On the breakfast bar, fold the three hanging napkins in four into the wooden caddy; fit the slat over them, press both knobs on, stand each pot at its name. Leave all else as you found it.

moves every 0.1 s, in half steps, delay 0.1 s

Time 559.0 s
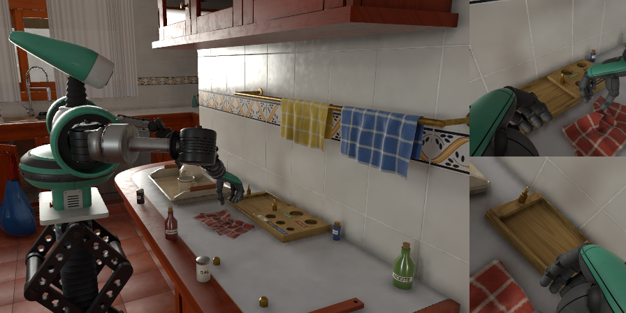C514 R493629604499600508576496564029t515525624i521569625m504569625r488570622l472571609e477555499 L453603637521582446402515485061t514491624i521415625m504415625r488414621l473412609e338558679

R485536585489524498500e490520621 L486486537476498492500t501502500i500498500m500498500r500499500l500498500
R490528564493518498500 L490488529481498494500t501505500i500496500m500496500r500496500l500496499
R493520539495512498500 L494494517488500496500l500496499
R498508518 L498496505493500498500
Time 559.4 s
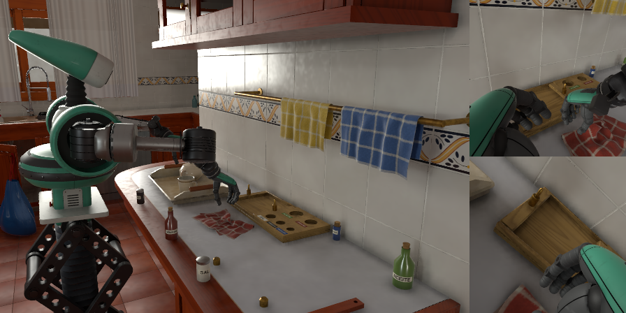C514 R490635619500600501585500553029t515525624i521569625m504569625r488570622l473571609e476560522 L450600644525571435403517481070t515496624i521411625m504411625r488411621l472409609e333556677

Lt500501500i500499500
hold
hold
R500506500
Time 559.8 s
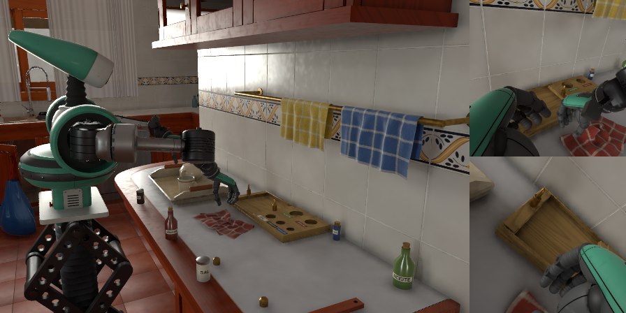C514 R490636620501600500586499552029t515525624i521569625m504569625r488570622l473571609e475561526 L450599645526570433403517481073t515497624i521410625m504410625r488409621l473408608e332556677

R499516498
R499528498
R501536497
R499534498
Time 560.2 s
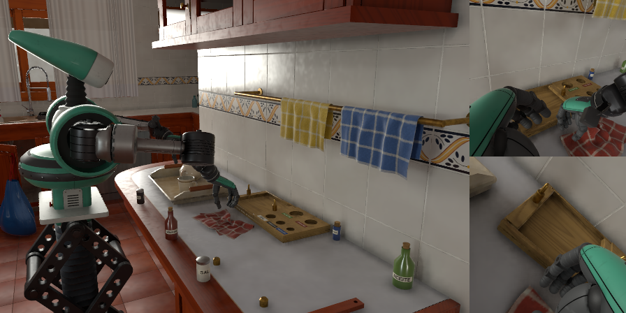C514 R490640620501600500586499552029t515525624i521569625m504569625r488570622l473571609e474563526 L450599645526570433403517481073t515497624i521410625m504410625r488409621l473408608e332556677

R499530498
R500522500
R500518500e498502507
R500510500e500496504
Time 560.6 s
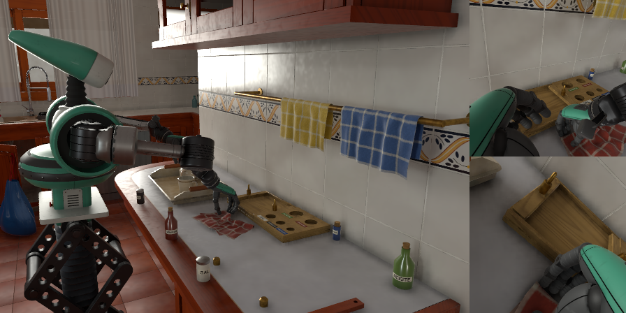C514 R490646620501600500586499552029t515524624i521569625m504569625r488570622l473571609e474567527 L450599645526570433403517481073t515497624i521410625m504410625r488409621l473408608e332556677

Re499504503
R501512497
hold
hold
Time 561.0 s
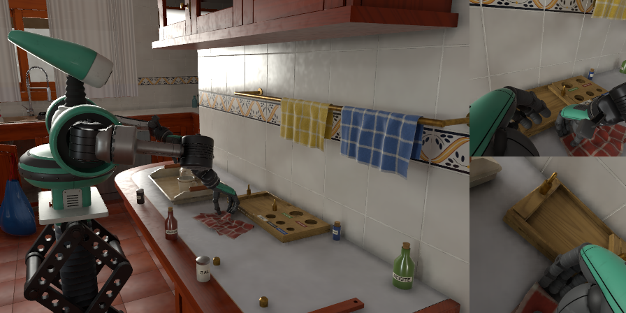C514 R490646620500600501586499552029t514525624i521569625m504569625r488570622l473571609e474566527 L450599644526570433403517481073t515497624i521410625m504410625r488409621l473408608e332556677

R499510498t501502500i500499500m500498500r500498500l500499500
R499508498t501507499i500495499r500494500l500494500
Rt502520494i499489497m500495498
R502506499t504532488i499482494m500492497r500495500l500495500
Rt503528489m500492497r500497500l500497500
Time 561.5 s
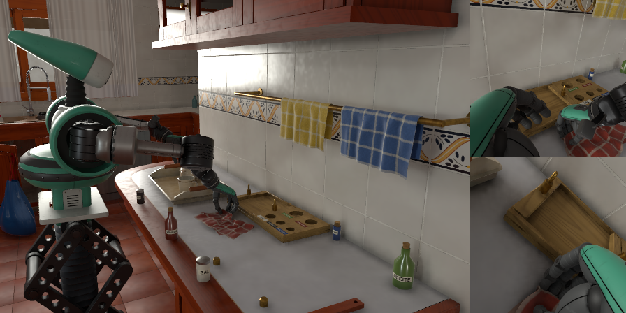C514 R490646620500600500586500552011t516537621i521561624m504565624r488564622l472566609e474566527 L450599645526570433403517481073t515497624i521410625m504410625r488409621l473408608e332557677

R500502500t502513495i500492498m500495499r500497500l500497500
Rt501507498i500494499m500498500r500497500l500497500
Rt500501501i500495500m500499501r500497500l500497500
Rt500499501i500496500r500496500l500497500
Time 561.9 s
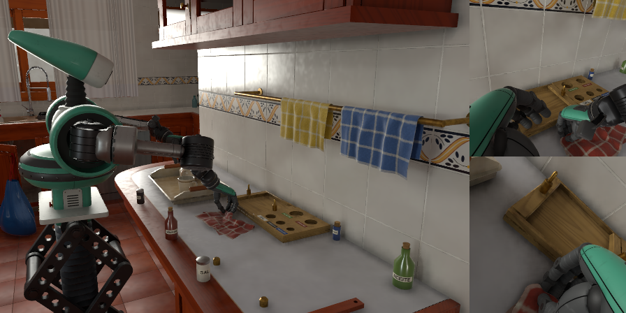C514 R490646620501600501586499552000t517544619i521559624m504561623r488560622l472562609e474566527 L450599644526570433403517481073t515497624i521410625m504410625r488409621l473408608e332556677

Rt499497502i500498500m500499501l500497500
Rt499497502r500497500l500497500
hold
Rt500501500i500497500m500498500r500498500l500498500
Rt501507497i500494498m500496499
Rt501513495i500490497m500495499
Rt502520491i499486495m500493498r500499500l500499500
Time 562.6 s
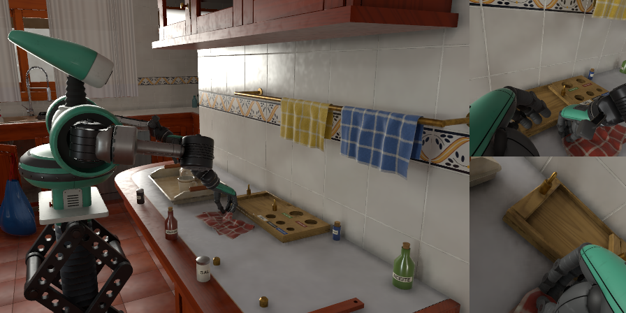C514 R490646620501600501586499552000t516542621i521557624m504558624r488555622l472557609e474566527 L450599645526570433403517481073t515497624i521410625m504410625r488409621l473408608e332556677

Rt503524488i499484494m501493497
Rt504527485i499482492m501491496r500498500l500498500
Rt504528485i499481492m501491496r500498500
Rt504528484l500498500
Rt505529484i501480491r500499500
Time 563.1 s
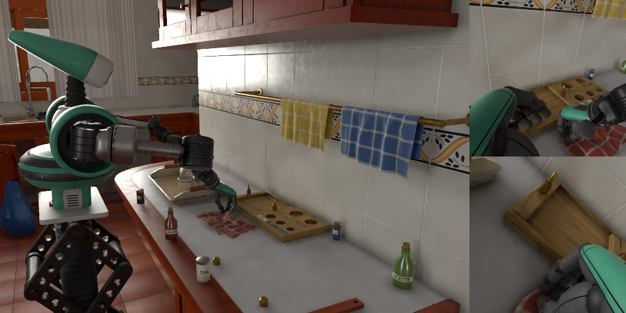C514 R490646620501600501586499552000t515543621i518557625m504557624r488553622l472555609e474566527 L450599645526570433403517481073t515497624i521410625m504410625r488409621l473408608e332556677

Rm500490496r500499500
Ri502479491
Rr500498500l501498500
Rt504526485m501493497
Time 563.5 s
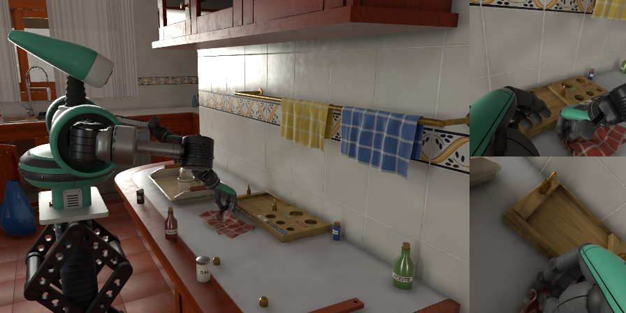C514 R490646620501600501586499552000t516547620i526556625m503553623r488552622l472554609e474566527 L450599644526570433403517481073t515497624i521410625m504410625r488409621l473408608e332556677

Ri501478491
Rt507526485m502491496
Rr500499500
Rt506527485i501476490l500499500
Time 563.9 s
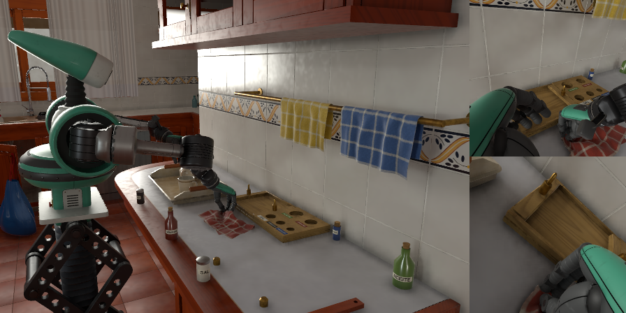C514 R490646620501600501586499552000t514546621i518558626m503555625r488551622l473552609e474566527 L450599644526570433403517481073t515497624i521410625m504410625r488409621l473408608e332556677

hold
R497504499t506528484m501490495
R497500499r500499500l500499500
R497488499t505528484i497476489
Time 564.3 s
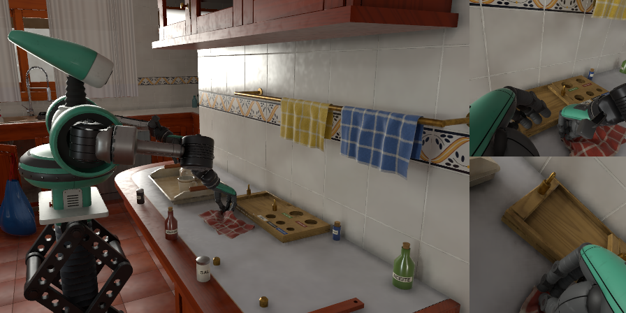C514 R490646620501600501586499552000t515547621i522557626m503554625r488550622l473551609e474566527 L450599644526570433403517481073t515497624i521410625m504410625r488409621l473408608e332556677

R497476497
R496464495m502490495
R497456491504500499500t505528484r500499500
R493446488512500498500l500499500e511472466
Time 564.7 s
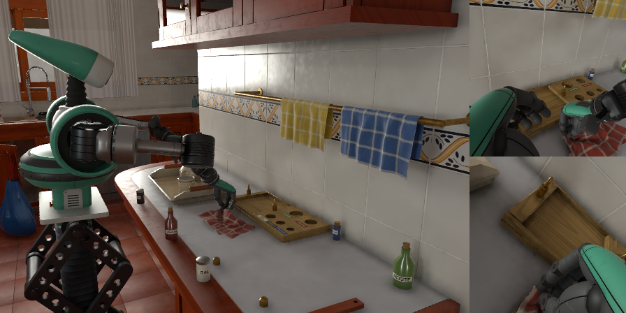C514 R489642619501600500586499552000t515547621i523556626m503554625r488549622l473551609e474564525 L450599645526570433403517481073t515497624i521410625m504410625r488409621l473408608e332556677

R492446484516500496500m501489495
R494458485516500496500
R497474491510500498500
R499486496t505528483
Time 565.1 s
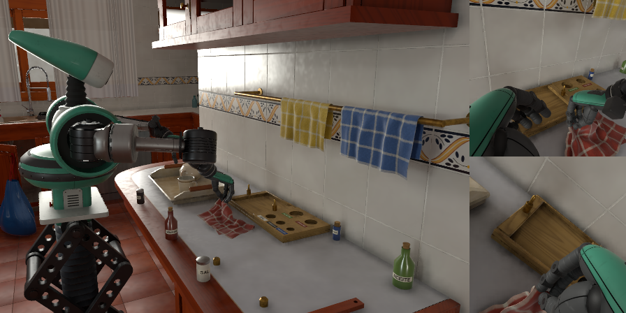C514 R488631617504599510585492551000t515547621i523556626m504555625r488548622l473550609e476560518 L450599645526570433403517481073t515497624i521410625m504410625r488409621l473408608e332556677

hold
R498500501
hold
hold
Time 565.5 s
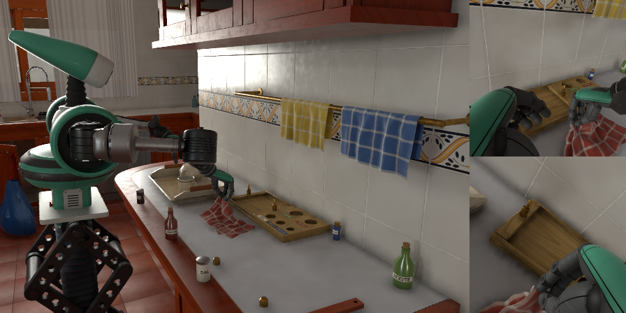C514 R488630616504599512585491551000t515547621i523556626m504555625r488548622l473550609e476559516 L450599645526570433403517481073t515497624i521410625m504410625r488409621l473408608e332556677

R499490498503500501500
R498480494504500500500
R497460491509498501500
R497444486511498500500e504474464
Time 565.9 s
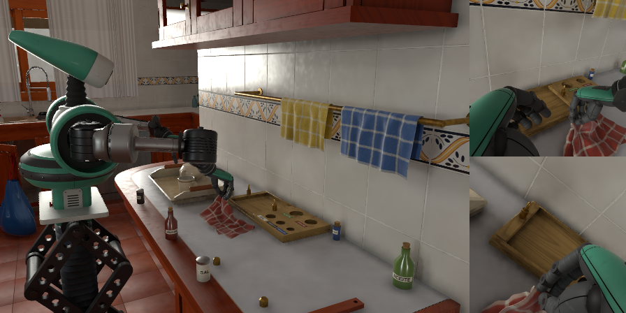C514 R488628616503599513585490551000t515547621i523556626m504555625r488548622l473550609e477559515 L450599645526570433403517481073t515497624i521410625m504410625r488409621l473408608e332556677

R496434484513498501500
R496432484516498503500
R499434485517498504500
R499434485517498504500
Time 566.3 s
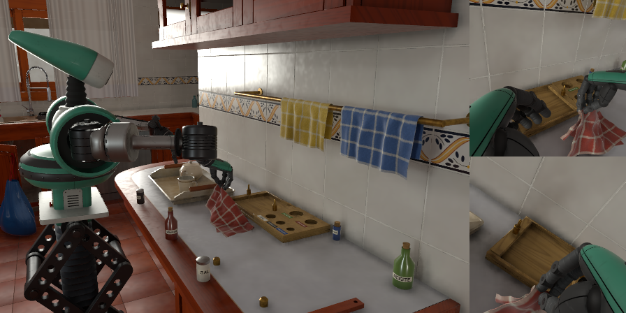C514 R487615613502597523585486551000t515547621i523556626m504554626r488548622l473550609e477554506 L450599645526570433403517481073t515497624i521410625m504410625r488409621l473408608e332557677

R501434485517496504500e495480453
R501436485515494505500e493478453
R500452489513494506500e494488466
R502468493e496494478
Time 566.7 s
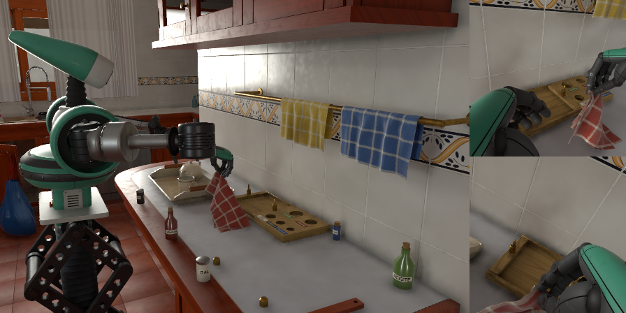C514 R487601611498594534584483552000t515547621i523556626m504554626r488548622l473550609e476550496 L450599645526570433403517481073t515497624i521410625m504410625r488409621l473408608e332557677

R501490497503500503500e498498490
hold
hold
hold
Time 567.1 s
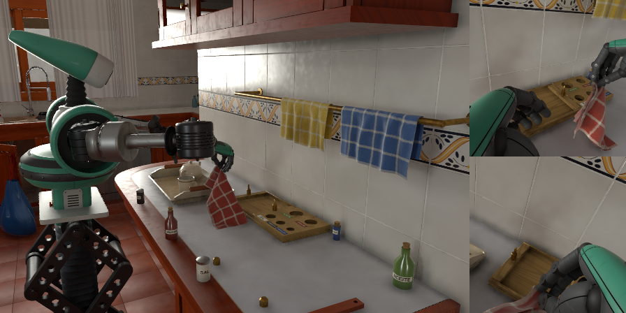C514 R487597610496593538584482552000t515547621i523556626m504554626r488548622l473550609e476549494 L450599645526570433403517481073t515497624i521410625m504410625r488409621l473408608e332556677

R499498498
hold
hold
R500500500
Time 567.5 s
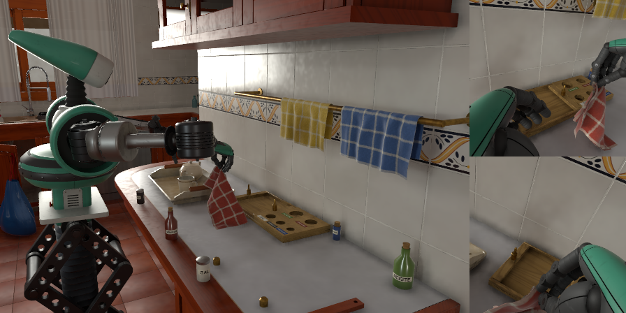C514 R487597610496593537584483552000t515547621i523556626m504554626r488548622l473550609e476549494 L450599645526570433403517481073t515497624i521410625m504410625r488409621l473408608e332556677

hold
hold
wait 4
R500494500500502500500
R499486498499506498500
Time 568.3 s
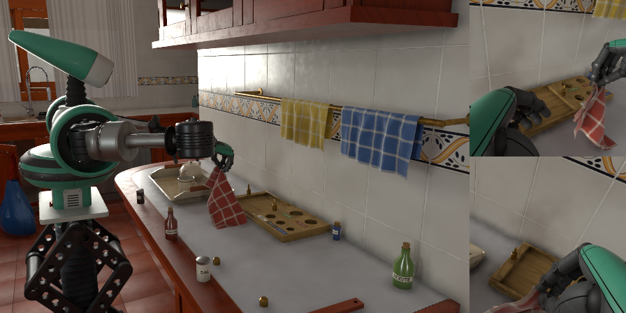C514 R487597610496593537584483552000t515547621i523556626m504554626r488548622l473550609e476549494 L450599645526570433403517481073t515497624i521410625m504410625r488409621l473408608e332556677

R499472496497512499500
R499460496497516497500
R499454496495518498500
R498456494495520498500
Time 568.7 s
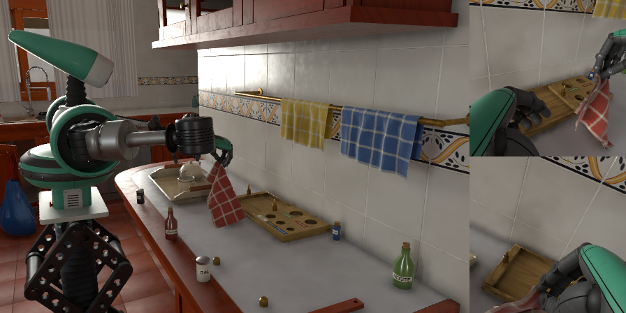C514 R487591609501593536588482545000t515547621i523556626m504554626r488548622l473550609e476547495 L450599645526570433403517481073t515497624i521410625m504410625r488409621l473408608e332556677

R499456496495520498500e499468520 Le501500502
R499456496495520498500
R499456496495520498500
R498458494495518498500
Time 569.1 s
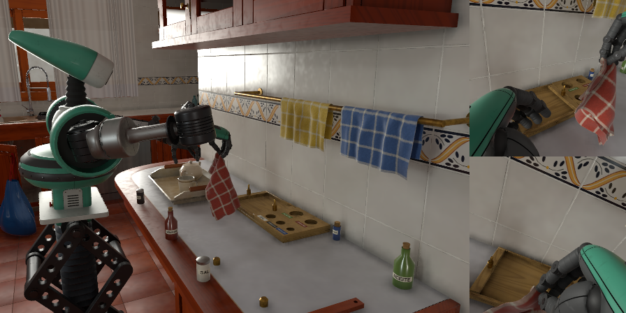C514 R486582608507594532593482532000t515547621i523556626m504554626r488548622l473550609e476541499 L450599645526570433403517481073t515497624i521410625m504410625r488409621l473408608e332556677

R499466496497514499500
R499478498497508499500i496476489
hold
R500496500500502500500
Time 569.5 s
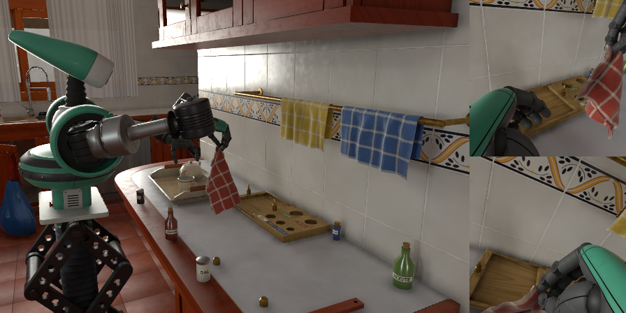C514 R486576607511595529595482524000t515547621i523556626m504554626r488548622l473550609e475538502 L450599645526570433403517481073t515497624i521410625m504410625r488409621l473408608e332556677

Rt505529483
R500500500500500500500
hold
hold
